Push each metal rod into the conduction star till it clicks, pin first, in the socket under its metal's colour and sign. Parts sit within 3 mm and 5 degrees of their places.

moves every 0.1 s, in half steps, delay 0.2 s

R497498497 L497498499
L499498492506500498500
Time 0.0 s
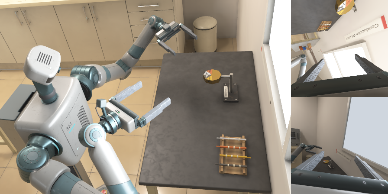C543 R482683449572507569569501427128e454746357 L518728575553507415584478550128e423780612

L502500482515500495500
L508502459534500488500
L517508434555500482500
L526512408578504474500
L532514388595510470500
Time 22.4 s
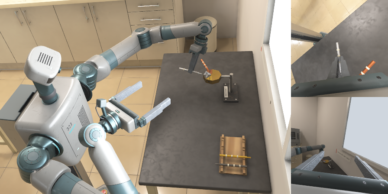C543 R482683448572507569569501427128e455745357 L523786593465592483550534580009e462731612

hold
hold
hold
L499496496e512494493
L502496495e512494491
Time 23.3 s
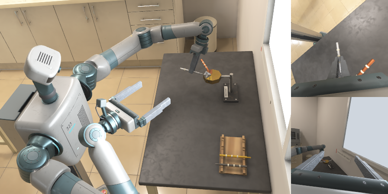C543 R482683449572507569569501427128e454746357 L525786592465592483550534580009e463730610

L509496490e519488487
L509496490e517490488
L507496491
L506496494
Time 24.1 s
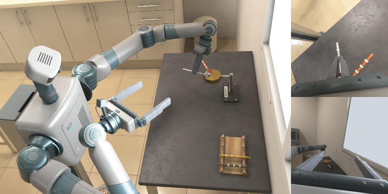C543 R482683448572507569569501427128e455746357 L528786590464592483550534579009e466728608

L502496495
L509496490
L518496485
L521498482e531494474
L520498484e529492475
L516498486e518492481
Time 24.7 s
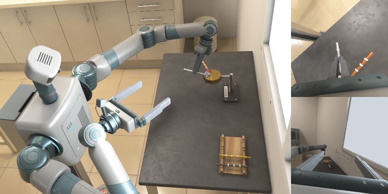C543 R482683449572507569569501427128e455746357 L530786589464592483550534579009e469728606

Le516492486
hold
hold
hold
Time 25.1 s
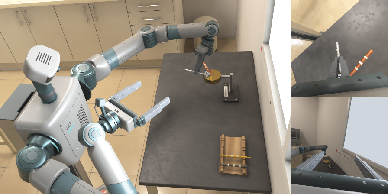C543 R481683449572507569569500427128e455746357 L530786589463592483550535579009e470727605

hold
hold
L507498491
L501498496
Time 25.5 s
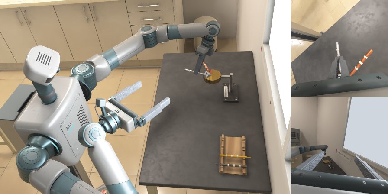C543 R481683449572507569569500427128e455746357 L530786589463591484550535579009e471726604

L497496499
L494496500
hold
hold
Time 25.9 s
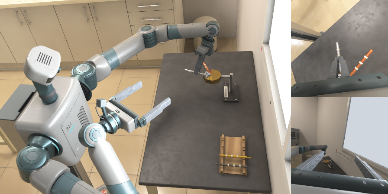C543 R482683448573507568569501427128e454746356 L530786589463592484550534579009e470726605

hold
L497496497499500498516
hold
L496496499
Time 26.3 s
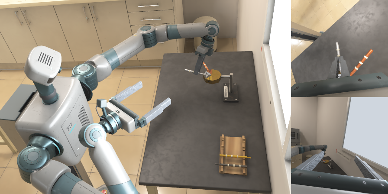C543 R482683448573507568569501427128e455745357 L530786589464592484550534579013e469726606

hold
hold
hold
hold
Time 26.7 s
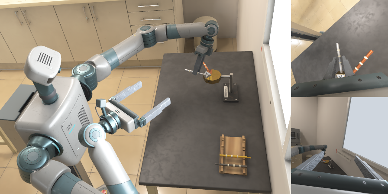C543 R482683449572507569569501427128e455745357 L530786589464592483550534579025e468726606

L497484499
L500468500499500498500
L504444499496502495500e508470497
L508428493492506490495e504458501
L512432468484518480500
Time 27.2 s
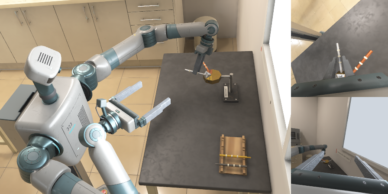C543 R482683449572507569569501427128e455746357 L530783589465592483550534579025e468725607

L515446437475532466500
L518470398466550448500
L520486367462562435500
L522498343463572426500
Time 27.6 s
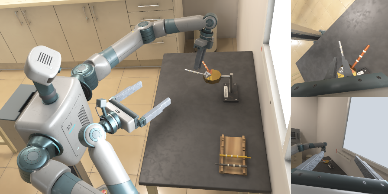C543 R482683448572507569569501427128e455746357 L533774584473594478563534570020e465720610

L519508329468576422500
L519516323475580420500e470514522
L517524324481580420500
L517530324491580422500
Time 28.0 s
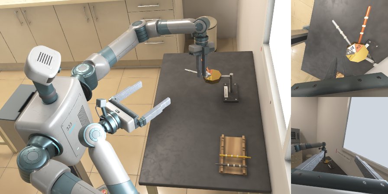C543 R482683449572507569569501427128e455746357 L536774560500594466593513534020e458723615

L516534326498578424500
L515536324505578426500
L513536325512578428500
L512538328520576431500
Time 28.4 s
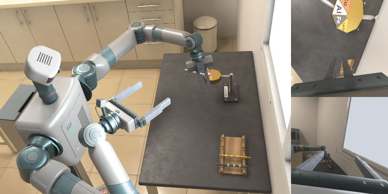C543 R482683448572507569569501427128e455746357 L540779533521588457596473492020e459727614

L510536328527574435500e579536429
L511536330533574439500e591534410
L509538331536574442500e596530395
L509538331540574447500
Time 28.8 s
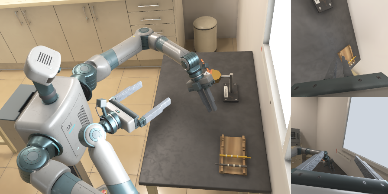C543 R482683449572507569569501427128e455745357 L542786506535582455568445452020e470732604

L510540333546572451500
L512538334551572458500
L512538338551570465500e595498334
L510534358547562472500
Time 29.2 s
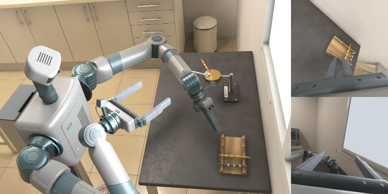C543 R482683449573507568569501427128e455745357 L544792480540581458524446419020e486736583

L508528382541552479500
L503520420529538485500
L501512449518524491500
hold
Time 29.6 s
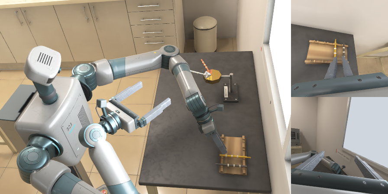C543 R482683448573507568569501427128e455745357 L546798457540585466488468406020e497735561

L498500490
L499500498502502499500
hold
hold
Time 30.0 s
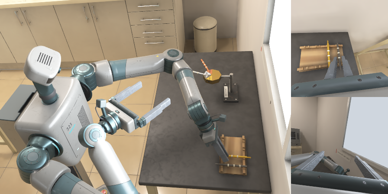C543 R481683448572507569569501427128e455745357 L546800453539586468480474406020e499734557

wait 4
L497500503
hold
hold
L498498501
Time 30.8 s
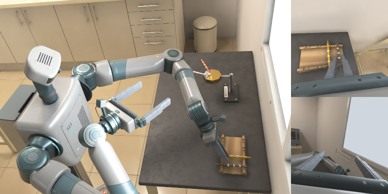C543 R482683448572507569569501427128e455745357 L547800453539586468479474406020e498735557

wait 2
L501504497
L505512496
L512528491
L517540488
